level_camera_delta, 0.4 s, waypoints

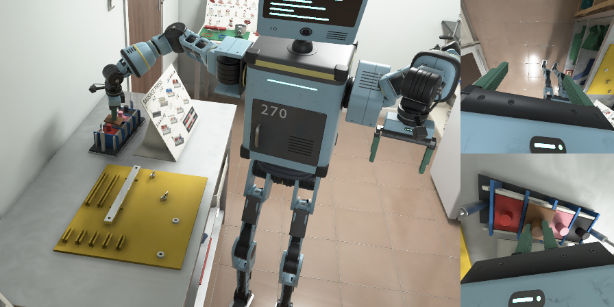R -435 1005 1830, -7 99 16, -29 -17 94, 21. L 463 624 988, 0 100 0, -94 0 33, 110. Base. Camera 1130, 4 54 84, 100 -7 0

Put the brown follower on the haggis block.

R502511496498500499479 L500500500 B500500500
